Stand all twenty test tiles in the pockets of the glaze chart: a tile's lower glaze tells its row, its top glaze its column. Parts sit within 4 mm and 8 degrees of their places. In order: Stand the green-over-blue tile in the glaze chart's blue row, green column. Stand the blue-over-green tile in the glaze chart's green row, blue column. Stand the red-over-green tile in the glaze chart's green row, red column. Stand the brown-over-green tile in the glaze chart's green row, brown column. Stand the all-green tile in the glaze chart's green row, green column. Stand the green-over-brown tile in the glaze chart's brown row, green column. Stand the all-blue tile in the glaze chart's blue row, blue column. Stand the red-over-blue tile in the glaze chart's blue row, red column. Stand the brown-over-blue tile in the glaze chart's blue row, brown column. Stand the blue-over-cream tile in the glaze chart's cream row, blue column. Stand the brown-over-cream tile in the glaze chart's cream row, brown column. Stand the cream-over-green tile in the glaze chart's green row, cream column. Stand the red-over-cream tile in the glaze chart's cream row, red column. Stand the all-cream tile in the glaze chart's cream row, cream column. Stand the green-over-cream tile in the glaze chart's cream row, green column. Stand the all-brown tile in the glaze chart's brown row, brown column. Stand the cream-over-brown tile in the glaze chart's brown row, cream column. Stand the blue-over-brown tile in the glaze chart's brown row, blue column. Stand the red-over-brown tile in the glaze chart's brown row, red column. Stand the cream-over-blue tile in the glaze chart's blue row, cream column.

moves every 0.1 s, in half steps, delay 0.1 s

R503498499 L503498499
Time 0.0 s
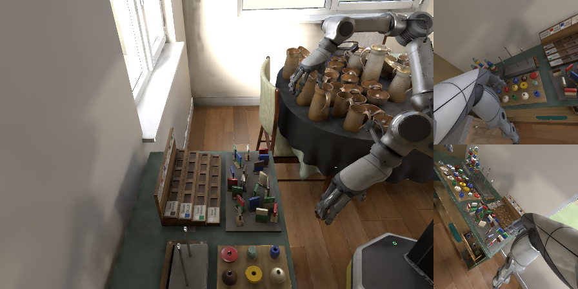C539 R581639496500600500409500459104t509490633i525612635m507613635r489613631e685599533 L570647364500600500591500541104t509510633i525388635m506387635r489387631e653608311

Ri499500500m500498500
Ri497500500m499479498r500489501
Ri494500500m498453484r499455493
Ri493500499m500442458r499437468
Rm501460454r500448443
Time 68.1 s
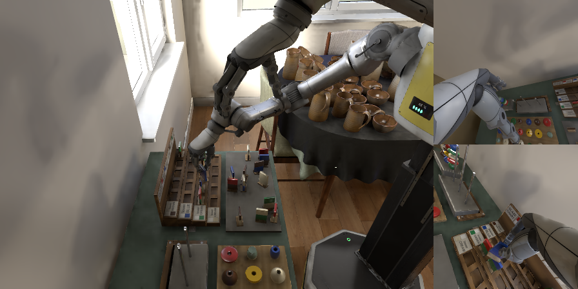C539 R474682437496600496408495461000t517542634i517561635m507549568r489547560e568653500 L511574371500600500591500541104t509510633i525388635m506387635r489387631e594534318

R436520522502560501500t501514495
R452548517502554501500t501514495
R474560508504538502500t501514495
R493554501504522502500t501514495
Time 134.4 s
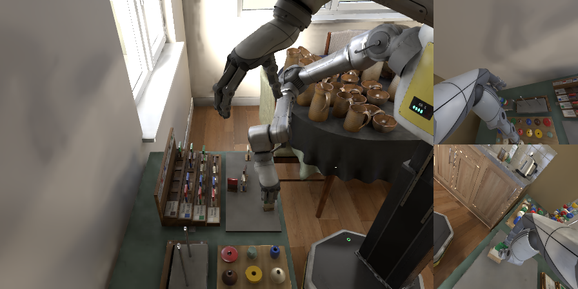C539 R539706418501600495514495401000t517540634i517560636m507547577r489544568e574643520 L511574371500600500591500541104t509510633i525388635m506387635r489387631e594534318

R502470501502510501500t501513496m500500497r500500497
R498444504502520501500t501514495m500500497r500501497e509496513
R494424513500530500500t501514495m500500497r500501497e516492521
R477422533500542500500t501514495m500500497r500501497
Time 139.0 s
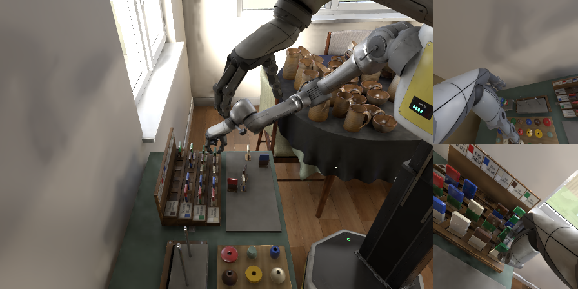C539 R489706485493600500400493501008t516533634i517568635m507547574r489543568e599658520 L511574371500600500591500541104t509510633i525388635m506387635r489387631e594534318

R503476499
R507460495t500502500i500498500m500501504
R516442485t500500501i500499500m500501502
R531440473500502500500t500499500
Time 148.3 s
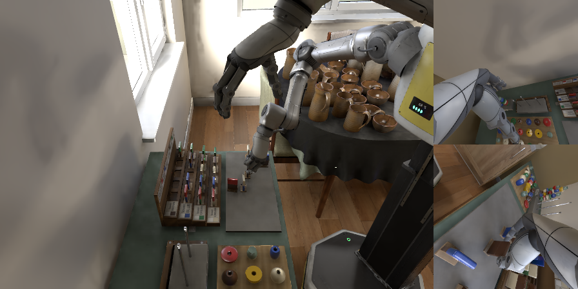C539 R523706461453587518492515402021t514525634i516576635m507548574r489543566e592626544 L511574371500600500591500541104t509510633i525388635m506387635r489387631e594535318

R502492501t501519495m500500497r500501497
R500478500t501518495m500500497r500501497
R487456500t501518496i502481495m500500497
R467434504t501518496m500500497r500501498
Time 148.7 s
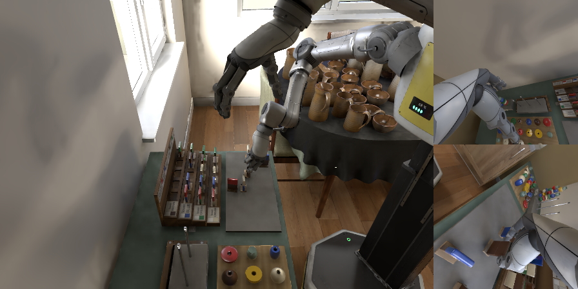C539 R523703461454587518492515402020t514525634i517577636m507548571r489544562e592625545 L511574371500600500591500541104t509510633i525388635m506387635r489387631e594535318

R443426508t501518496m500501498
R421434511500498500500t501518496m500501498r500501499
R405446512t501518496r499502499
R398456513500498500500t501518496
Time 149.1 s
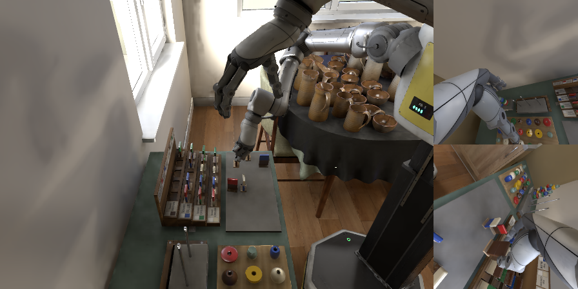C539 R509690463453587517493516402021t514525634i516576635m507549568r489546561e582612545 L511574371500600500591500541104t509510633i525388635m506387635r489387631e594535318

R396464514500498500500t501518496
R396468514498498499500t501518496
R395468516t501518496
R397466515499498502500t501518496
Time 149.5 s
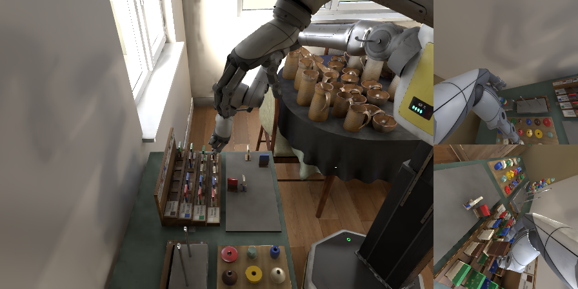C539 R486683466454587516494515401021t514525634i516576635m507549567r488547560e569602540 L511574371500600500591500541104t509510633i525388635m506387635r489387631e594535318

R396472514t501518496
R394480513500498500500t501518496
R403500513500498500500t501518496
R415528510500498500500t501518496
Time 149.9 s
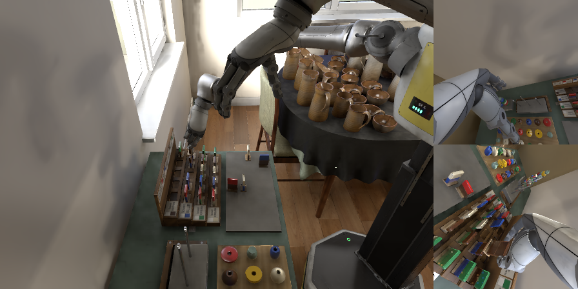C539 R463679470453587515496514401021t514525634i516576635m507549567r488547560e558600531 L511574371500600500591500541104t509510633i525388635m506387635r489387631e594534318

R441550507t501518496
R472556502t501518496
R496550503502500501500t501518496
R506532501t501518496
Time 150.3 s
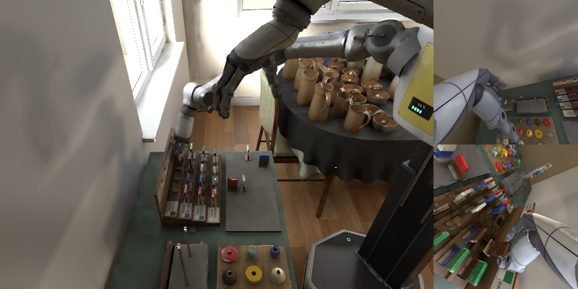C539 R451689471454587514497514401021t514525634i516576635m507549567r488547560e550609519 L510574371500600500591500541104t509510633i525388635m506387635r489387631e594534317

R506516501t501518496
Rt501518496
R504500497t500518496
Rt500518496
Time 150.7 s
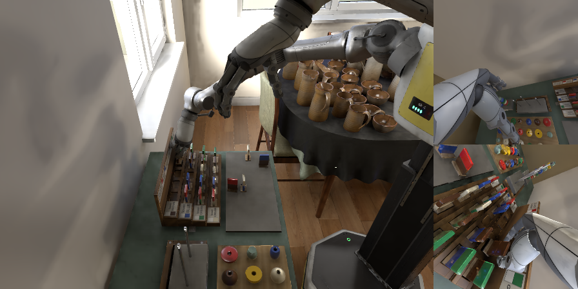C539 R451693471453587514497514401021t514525634i516576635m507549567r488547560e550612518 L511574371500600500591500541104t509510633i525388635m506387635r489387631e594534317

Rt500518496
R505498498499500502500t500518495
R505500498499498502500t500518495
R505504498499496502500t500518496
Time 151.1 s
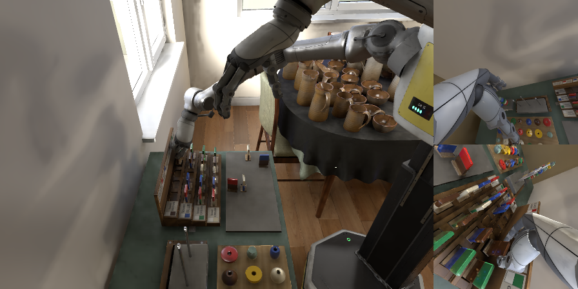C539 R452693471453587514497514401021t514525634i516576635m507549567r488547560e550612518 L511574371500600500591500541104t509510633i525388635m506387635r489387631e594534317

R504506497t500518496
R504506497t500518496
R503504499t500518496
R504506500t500509498i501490498
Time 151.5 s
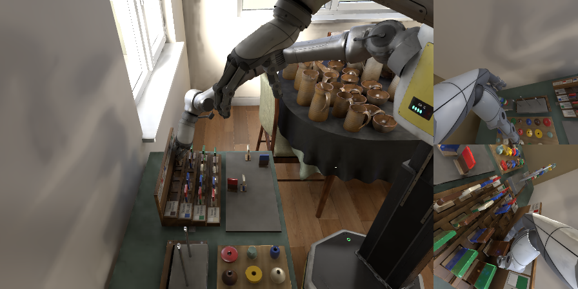C539 R452695471452587513498514401021t514525634i516576635m507549567r488547560e550613517 L511574371500600500591500541104t509510633i525388635m506387635r489387631e594534317

R504506500t500501500i500499500
R504504497t500499500i500501500
R504500497
Rt500500499i500501500
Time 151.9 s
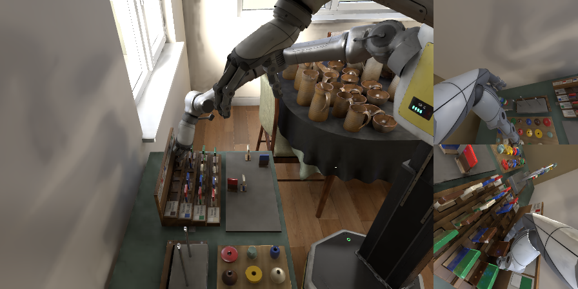C539 R452697471452587513498514401024t514523634i516578636m507549567r488547560e550614516 L511574371500600500591500541104t509510633i525388635m506387635r489387631e594534317

Rt500499500i500501500
Rt499498500i500503500
R503496499
R503492499
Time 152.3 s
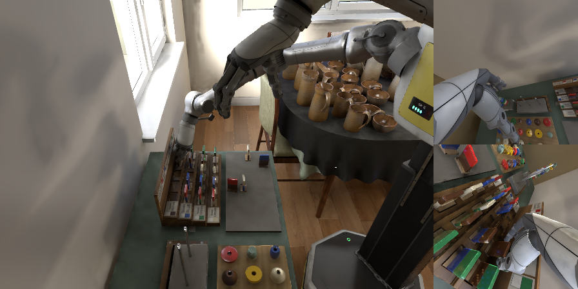C539 R452697471452587513498514401027t514521634i516580636m507549567r488547560e550615516 L511574371500600500591500541104t509510633i525388635m506387635r489387631e594534318

R504484500
R504474500
R504464500m500499503r500499502
R503458499m500499507r500499505
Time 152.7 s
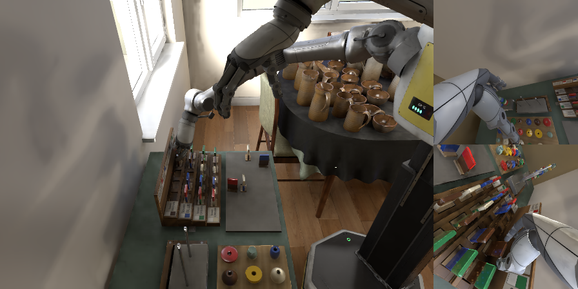C539 R452694471452587513498514401028t514521634i516581636m507549567r488547560e550613517 L511574371500600500591500541104t509510633i525388635m506387635r489387631e594534318

R504460497m500498508r500499505
R503472499m500499508r501499506
R503482499m500500506r501499505
Rr500498505
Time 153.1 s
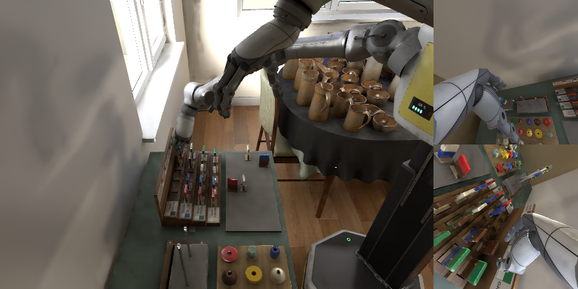C539 R452687471452587513498514401027t514520634i516581636m507546577r489545567e551609520 L511574371500600500591500541104t509510633i525388635m506387635r489387631e594534317

Rr500498503
Rr500499502
hold
Re500518491
Re510544489
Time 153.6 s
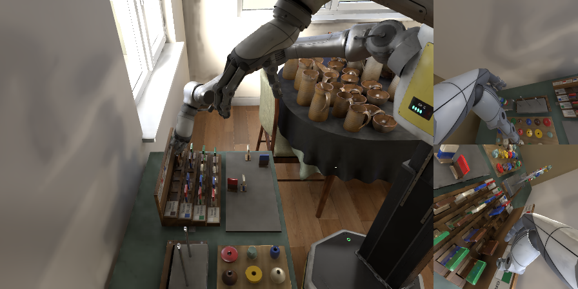C539 R452687471452587513498514401027t514520634i516581636m507547580r489543571e551609520 L511574371500600500591500541104t509510633i525388635m506387635r489387631e594534317

R504498497m500500501e515566483
Re518574477
Re517574470
Re514574462
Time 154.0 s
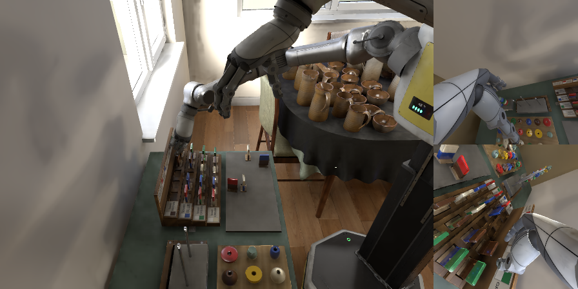C539 R452687471452587512499513401027t514520634i516581636m507547580r489544571e554620518 L511574371500600500591500541104t509510633i525388635m506387635r489387631e594534317

R503496499e512572452
Re509570444
Re506564436
Re502558430
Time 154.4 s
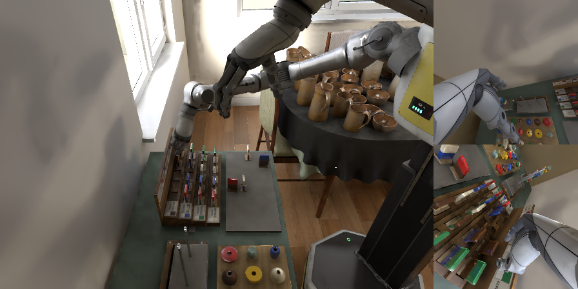C539 R452687471452587512499513401027t514520634i516581636m507547580r489544571e558635510 L511574371500600500591500541104t509510633i525388635m506387635r489387631e594534317

Re499550424
Re495542418
Re491534413
Re488524419
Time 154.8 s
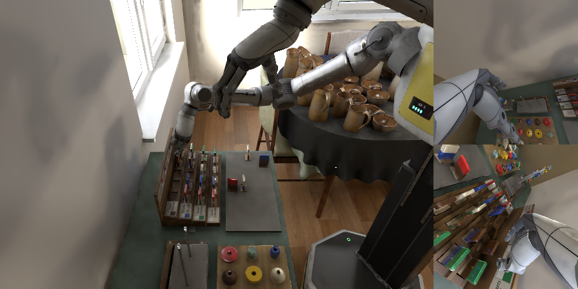C539 R452687471453587512498513401027t514520634i516581636m507547580r489544571e559646496 L511574371500600500591500541104t509510633i525388635m506387635r489387631e594534318

hold
Re492498476
hold
hold
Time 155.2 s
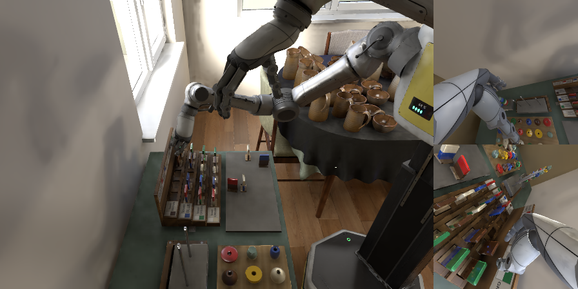C539 R452687471453587513498513401027t514520634i516581636m507547580r489544571e559650486 L511574371500600500591500541104t509510633i525388635m506387635r489387631e594534318

hold
R517498502t499498500i500502500
R535500506
R565504513
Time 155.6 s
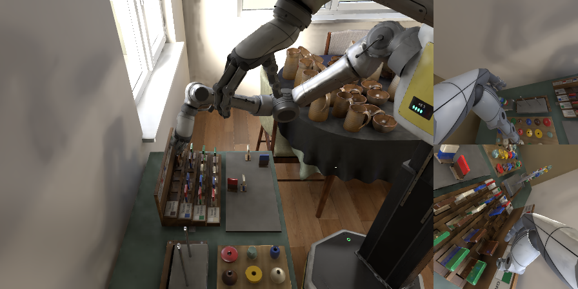C539 R453687471452587513498514401028t514520634i516582636m507547580r489544571e559651486 L511574371500600500591500541104t509510633i525388635m506387635r489387631e594534318

R589506518
R607508522e585554525
R613508523500500500500e589550523
R613510523e592544522
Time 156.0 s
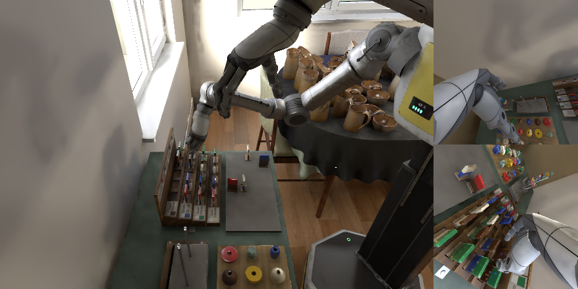C539 R469688475452587513498514401030t513519634i516583636m507547580r489544571e574661492 L511574371500600500591500541104t509510633i525388635m506387635r489387631e594534318

R611512522e593538523
R613512523501500498500e594532521
R615512524e597528520
R615510524e599522516
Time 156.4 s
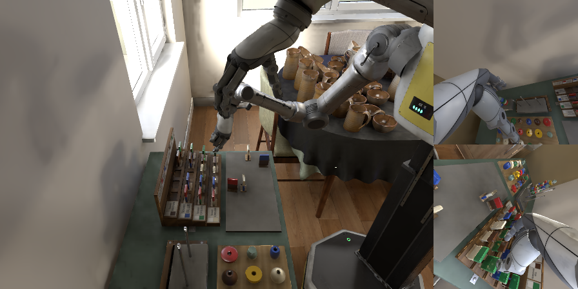C539 R493691480452587514498514401030t513519634i516583636m507547580r489544571e596670496 L511574371500600500591500541104t509510633i525388635m506387635r489387631e594534318

R613512523501498498500e600516515
R607516522e599510510
R597522520e592506507
R571524514500500500500e568504502
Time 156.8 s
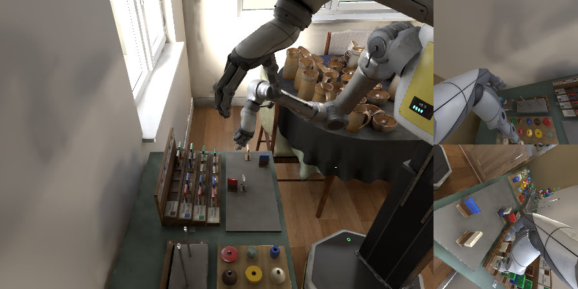C539 R516694486452586514498515401030t513519634i516583636m507547580r489544571e618674500 L511574371500600500591500541104t509510633i525388635m506387635r489387631e594534318

R540520508
R518512504
hold
hold
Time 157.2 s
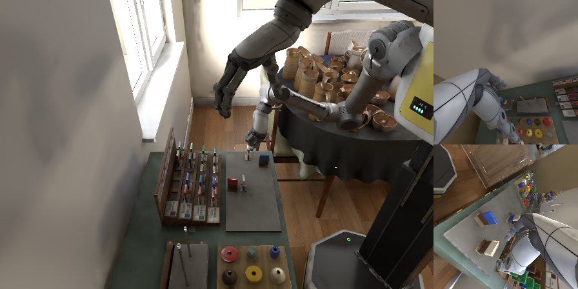C539 R526698488452586514498515401030t513519634i516583636m507547580r489544571e629674500 L511574371500600500591500541104t509510633i525388635m506387635r489387631e593535318

hold
R503506499503500499500
R503516499t500502500i500498500
R503526499t501505500i500495500
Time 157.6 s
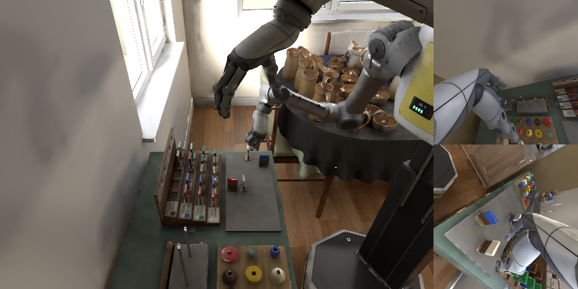C539 R526699488452587515499516401030t513519634i516583636m507547580r489544571e629674500 L511574371500600500591500541104t509510633i525388635m506387635r489387631e594535318

R503528499i500494500
R503522499t500504500i500494500
R503516499t500503500i500494500
R503510499t500499500i500499500
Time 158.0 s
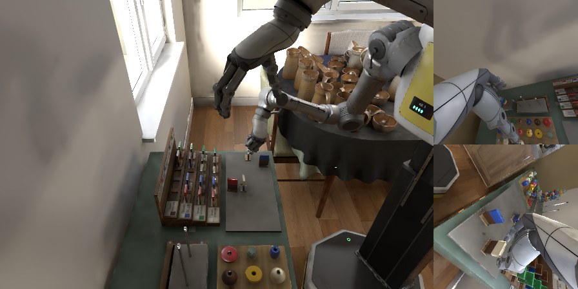C539 R526704488452587515499516401023t514523634i516578636m507547580r489544571e630675499 L511574371500600500591500541104t509510633i525388635m506387635r489387631e594535318

R503506499t500507499i501493499m500500499r500500499
Rt501514497i502486496m500500496r500500497
R502500501t502520496i503481495
R502500501t501519496m500500496r500500497
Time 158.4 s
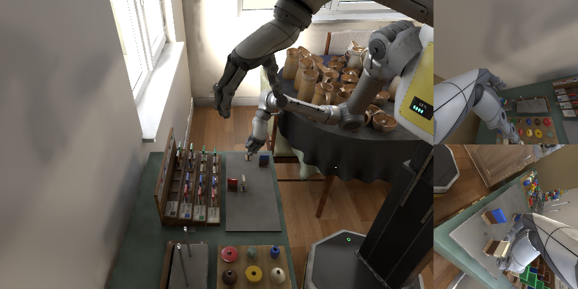C539 R526706488452587515499516401022t514523634i516576635m507547579r489544570e630675499 L511574371500600500591500541104t509510633i525388635m506387635r489387631e594535318

Rt501520496m500500497r500500497
R503498499t502519496m500500497r500500497
R501486498t502519495m500500497r500500497e491502496
R496470498t502519495m500500497r500501497e483500498
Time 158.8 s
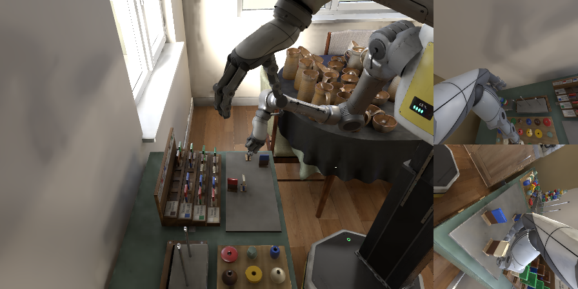C539 R526706488452587515499516401021t514524634i517575635m507547574r489544566e630675499 L511574371500600500591500541104t509510633i525388635m506387635r489387631e593535318

R478446490t502519495m500500497r500501497e460498505
R460430481t501518496i501481495m500500497r500501497e434496508
R439432471t501518496m500501497r500501498e411494501
R421442462t502518496e397490493
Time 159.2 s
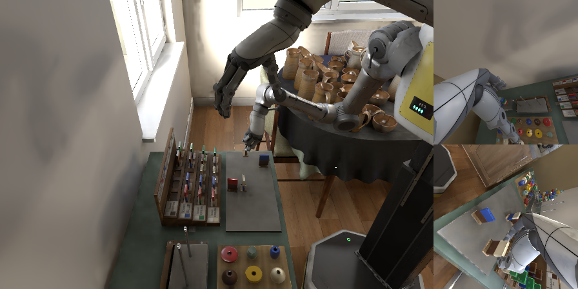C539 R521696486452587515498516401021t514524634i517576635m507547570r489545562e623675499 L511574371500600500591500541104t509510633i525388635m506387635r489387631e594535318

R409454459t502518496m500501498r500502499e392486486
R407464458t501518496m500501499e394482480
R405470457t501518496e397480475
R405472457t501518496e398474471
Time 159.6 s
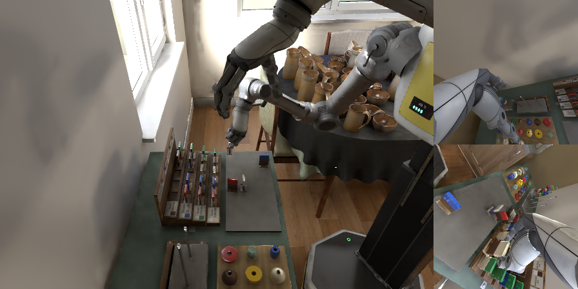C539 R502687478453587515499516401022t514524634i516575635m507548568r489547560e602672497 L510574371500600500591500541104t509510633i525388635m506387635r489387631e594535318

R405472457502502501500t501518496e402470468
R404472456t501518496e403464467
R404472456t501518496e406460464
R404474454t501518496e412456462
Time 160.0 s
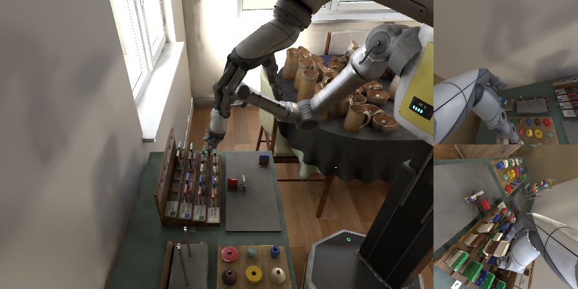C539 R481682469453587516498517402022t514524634i516575635m507549568r489547560e581666490 L511574371500600500591500541104t509510633i525388635m506387635r489387631e594534318

R404482456t501518496e414450461
R407494458t501518496e421448457
R418520463t501518496
R435546469t501518496
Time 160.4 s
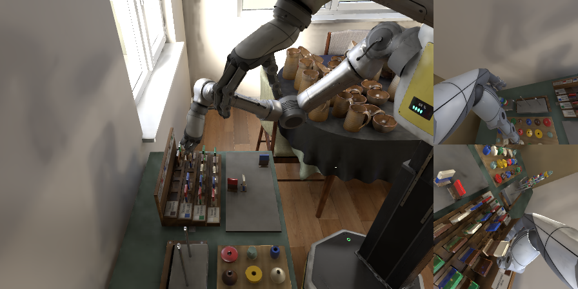C539 R461679460454587516498517402022t514524634i516575635m507549568r489547560e563655482 L511574371500600500591500541104t509510633i525388635m506387635r489387631e594534318

R463558480t501518496
R488554492t501518496
R503538499t501518496
R504522500t500518496
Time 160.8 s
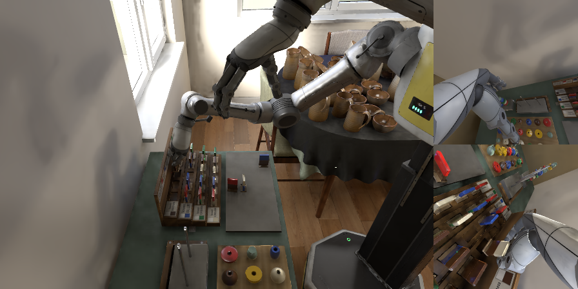C539 R451691456453587516498517402022t514524634i516575635m507549568r489547560e558651477 L510574371500600500591500541104t509510633i525388635m506387635r489387631e594534318

R505510498t500518496
Rt500518496
Rt500519496
Rt500519496
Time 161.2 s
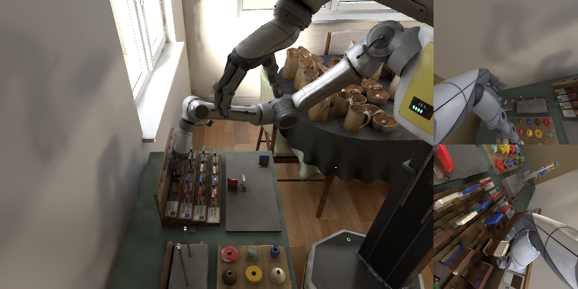C539 R451693456453587516498517401022t514524634i516575635m507549568r489547560e558652477 L511574371500600500591500541104t509510633i525388635m506387635r489387631e594534318

Rt500519495
R504498500497500501500t500519495
R505498498494500499500t500519495
R505502498t500518496i503481495
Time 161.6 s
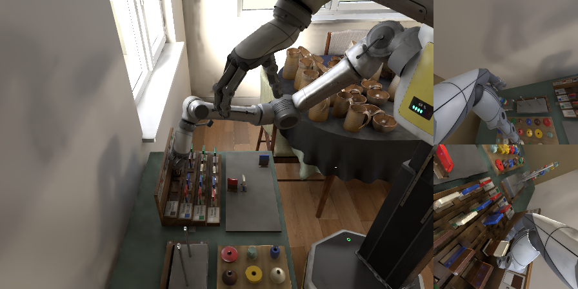C539 R451693456453587515498516401022t514524634i516575635m507549568r489547560e558652477 L511574371500600500591500541104t509510633i525388635m506387635r489387631e594534318

R503504499t500518496
R503508499t500518496
R503508499t500514497i503486497
R504508500t500505499i501495499
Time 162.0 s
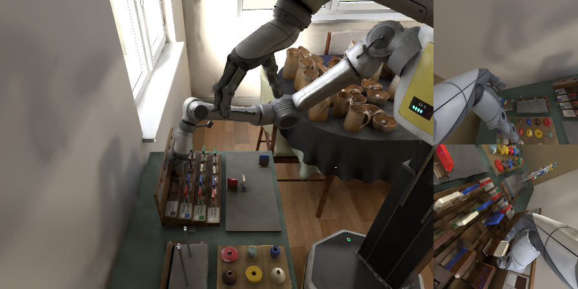C539 R451695456453587514498514401022t514524634i516575635m507549568r489547560e558652477 L511574371500600500591500541104t509510633i525388635m506387635r489387631e594534318

R504506497t500499500i499500500
Ri499501500
hold
R503498499t500500499i500501500
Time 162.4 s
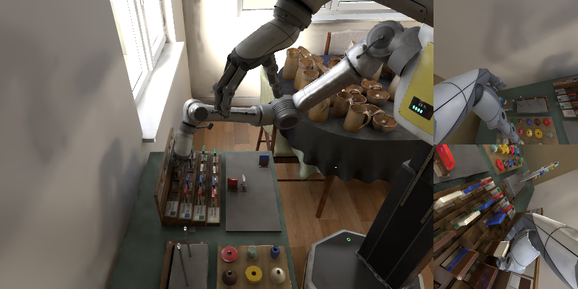C539 R451696455453587514498514401025t514522634i515577635m507549568r489547560e558652477 L511574371500600500591500541104t509510633i525388635m506387635r489387631e594534318

Rt500498500i500503500
hold
hold
R504492500i500501500m500499503r500499503
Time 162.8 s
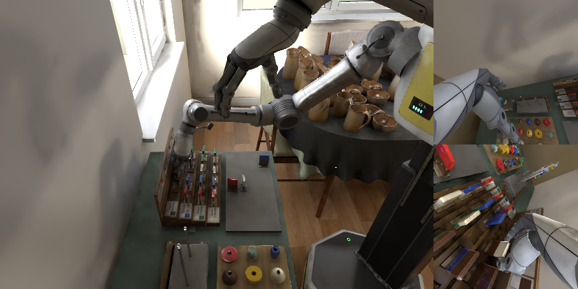C539 R451697455453587514498514401028t514520634i516580635m507549568r489547560e558652477 L511574371500600500591500541104t509510633i525388635m506387635r489387631e594534318

R504486500500502500500t500501500m500499506r500499505
R504476500m500500506r500499506
R513464500500506500500t500499500i501503500m500500507r500499506
R538452505500516500500m500500506r500498505
